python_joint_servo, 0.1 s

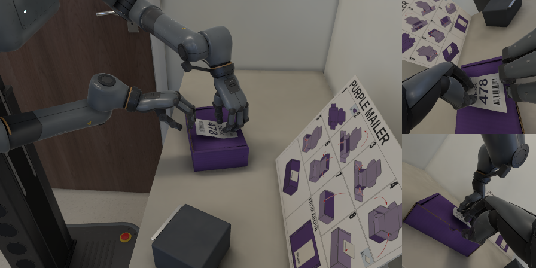R joints -22 9 -49 99 -79 -43 81, 416 1 883, 51 -2 -86, 86 4 51, 18, tips 17 30 123, 25 64 125, 6 64 124, -14 64 121. L joints 36 29 -58 92 43 -63 5, 526 14 864, -12 18 -98, -56 80 22, 18, tips 17 -29 124, 25 -63 125, 6 -65 125, -14 -65 121. Torso joints 769. Base. Camera 445 -754 1394, 2 81 -59, 100 -4 -2
right.servo_j([-0.380, 0.155, -0.854, 1.734, -1.382, -0.753, 1.408])
right.gripper.move(0.018)
right.move_thumb(0.017, 0.030, 0.123)
right.move_index(0.025, 0.064, 0.125)
right.move_middle(0.006, 0.064, 0.124)
right.move_ring(-0.014, 0.064, 0.121)
left.servo_j([0.626, 0.505, -1.008, 1.608, 0.759, -1.097, 0.084])
left.gripper.move(0.018)
left.move_thumb(0.017, -0.029, 0.124)
left.move_index(0.025, -0.063, 0.125)
left.move_middle(0.006, -0.065, 0.125)
left.move_ring(-0.014, -0.065, 0.121)
torso.move(0.769)
base.move(0.000, 0.000, 0.000)

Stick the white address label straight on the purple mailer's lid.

right.servo_j([-0.370, 0.149, -0.845, 1.726, -1.367, -0.747, 1.398])
right.gripper.move(0.019)
right.move_middle(0.006, 0.064, 0.125)
right.move_ring(-0.014, 0.063, 0.121)
left.servo_j([0.627, 0.490, -1.019, 1.567, 0.771, -1.087, 0.072])
left.gripper.move(0.031)
left.move_thumb(0.017, -0.030, 0.124)
left.move_index(0.027, -0.083, 0.128)
left.move_middle(0.006, -0.073, 0.128)
torso.move(0.768)
